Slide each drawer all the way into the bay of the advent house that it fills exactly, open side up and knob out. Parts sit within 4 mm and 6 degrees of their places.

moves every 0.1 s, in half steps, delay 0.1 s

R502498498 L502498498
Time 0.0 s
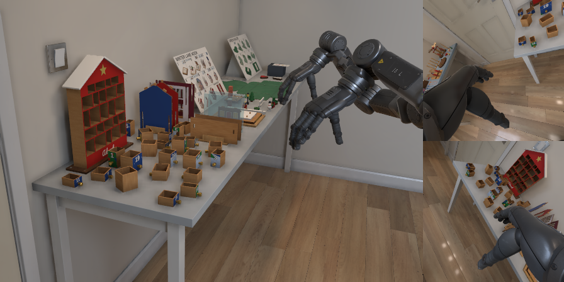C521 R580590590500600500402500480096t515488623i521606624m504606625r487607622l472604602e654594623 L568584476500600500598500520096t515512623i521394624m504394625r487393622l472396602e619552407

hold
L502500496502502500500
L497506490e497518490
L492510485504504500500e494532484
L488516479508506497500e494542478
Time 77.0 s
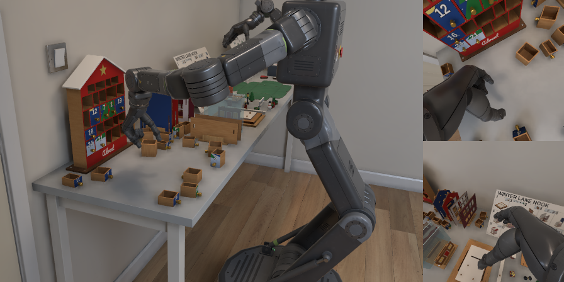C521 R532562730483587453406500534096t515488623i521606624m504606625r487607622l472604602e618565713 L458619556556583503576449459043t515493624i515413625m506456574r490460566l478461560e501553487

L569512475532566452500
L571516475538568456500
L569516477544568462500
L567518479549566470500
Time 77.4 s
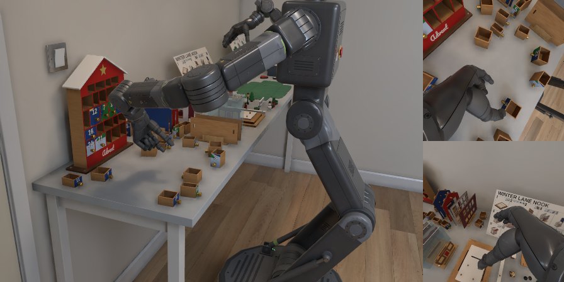C521 R532562730483587453406500534096t515488623i521606624m504606625r487607622l472604602e618565713 L473621551577562489530448420043t515493624i515413625m506456574r490460566l478461560e500559491

L565522479555564479500
L559526481559564489500
L551532482558562499500
L535538488550552508500
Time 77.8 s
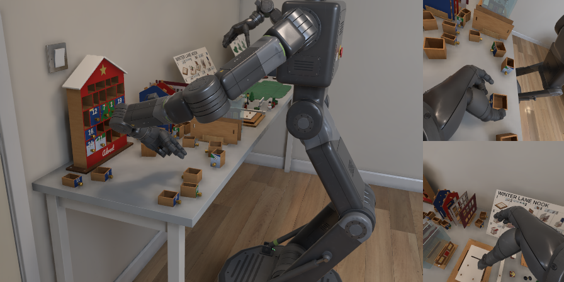C521 R532562730483587453406500534096t515488623i521606624m504606625r487607622l472604602e618565713 L485626547575562478485484402043t515493624i515413625m506456574r490460566l478461560e502567495

L520542493540538510500e501518516
L508528496524522507500
L502510498
L500500500
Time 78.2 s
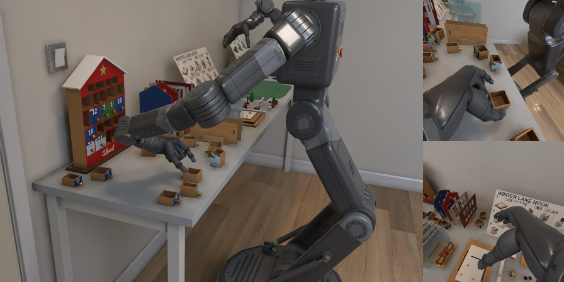C521 R532562730483587453406500534096t515488623i521606624m504606625r487607622l472604602e618565713 L487633546568570477468501405043t515493624i515413625m506456574r490460566l478461560e502570498

hold
hold
L498502498t500496500i500504500
L498506496
L498512496t500496500i500504500
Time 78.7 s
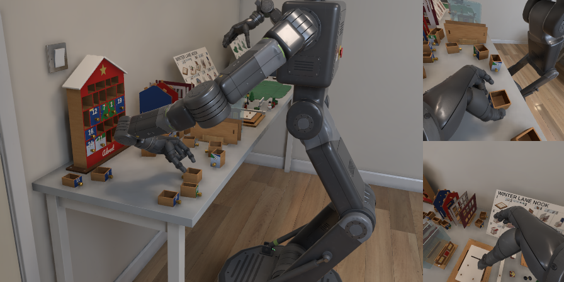C521 R532562730483587453406500534096t515488623i521606624m504606625r487607622l472604602e618565713 L487633546568570477468500405039t515490624i515416625m506456574r490460566l478461560e502570498

L498518496t500496500i500505500
L500524498i500505500
L500524500t500497500i500505500
L500518500t500497500i500505500
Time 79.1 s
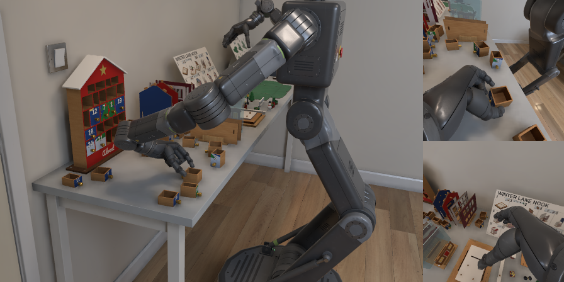C521 R532562730483587453406500534096t515488623i521606624m504606625r487607622l472604602e618565713 L487638546568569477468500405032t515486624i515422626m506456574r490460566l478461560e502572500

L500512500t500496500i500505500
Lt500496500i500506500
Lt500496500i500506500
Lt500499500i500502500
